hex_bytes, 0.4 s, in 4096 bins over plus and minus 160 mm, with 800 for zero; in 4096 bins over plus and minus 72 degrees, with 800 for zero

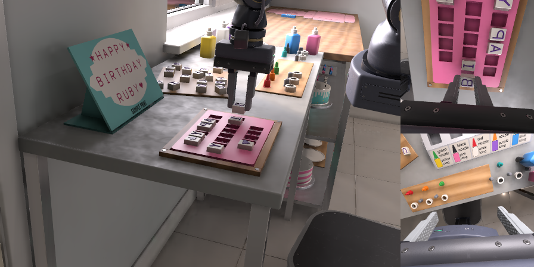R 327 52 1336, 0 100 0, 48 0 88, 110. L 99 274 824, 0 100 0, -95 0 31, 25. Camera 322, 2 39 92, 100 -6 0

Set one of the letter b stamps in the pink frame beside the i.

8008018008008008000007EF7FB8D0800800800DB2
